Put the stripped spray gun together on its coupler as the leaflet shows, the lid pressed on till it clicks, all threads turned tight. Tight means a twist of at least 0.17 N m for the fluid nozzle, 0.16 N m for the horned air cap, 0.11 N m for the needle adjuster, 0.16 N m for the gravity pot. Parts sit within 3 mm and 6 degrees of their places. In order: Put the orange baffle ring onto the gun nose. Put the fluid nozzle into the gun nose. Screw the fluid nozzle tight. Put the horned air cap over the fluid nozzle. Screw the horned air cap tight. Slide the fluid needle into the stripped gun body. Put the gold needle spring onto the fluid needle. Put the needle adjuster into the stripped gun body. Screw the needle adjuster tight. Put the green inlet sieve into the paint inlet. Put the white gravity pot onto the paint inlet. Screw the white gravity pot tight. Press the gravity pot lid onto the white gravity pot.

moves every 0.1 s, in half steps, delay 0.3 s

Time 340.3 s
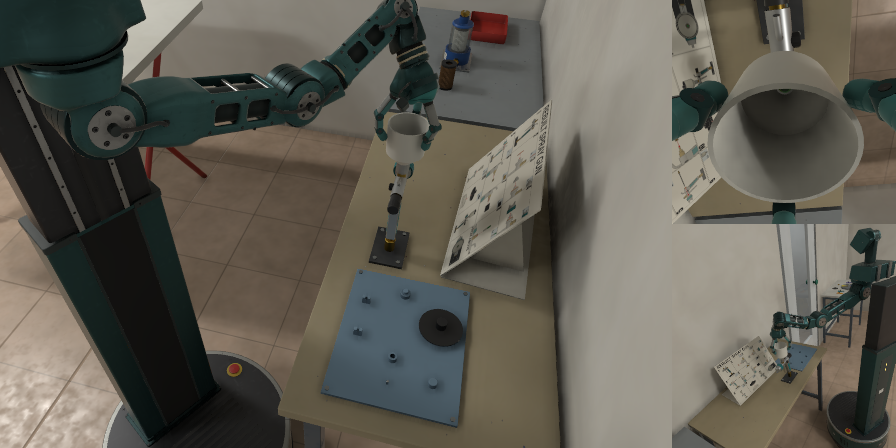C544 R541660482500600501431500573086t500449652i545526652m457525653e482624454

R500500498500418498500t500505500i496497500m504498500
R500500498502462500500i495497500
R500500498t500505500i499500500m504498500
R500500498500502500500t500502500i497499500
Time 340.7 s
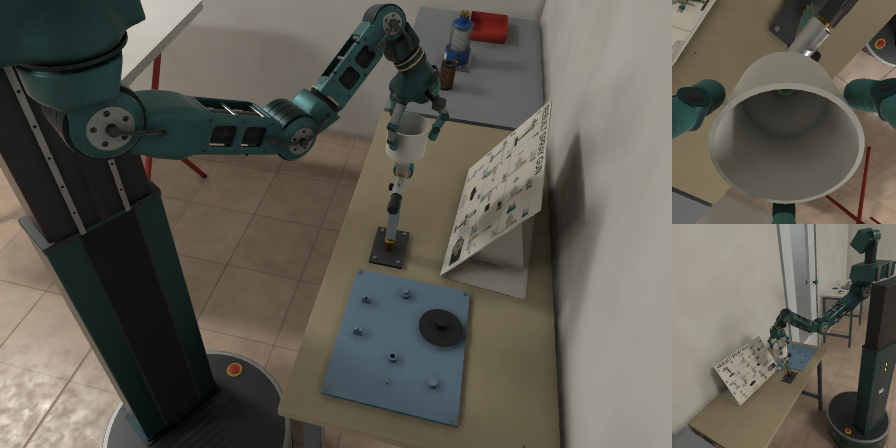C544 R540660482500600500400500502088t500448652i546526652m455526653e479637448

Rt500506499i491495499m509495498
R500500500500504500500t500511498i484491498m515491497
R500500498500534502500t500513498i483490497m517490497
R500500498500578502500
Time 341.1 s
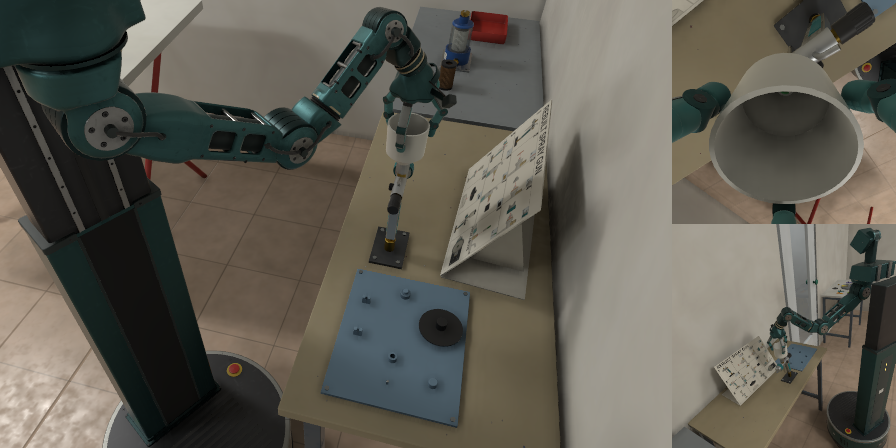C544 R541659482500600500401500485083t500451653i544526652m457525653e480639446

R500500500500606500500
R500500500500614500500
R500500500500610500500
R500500500500604500500
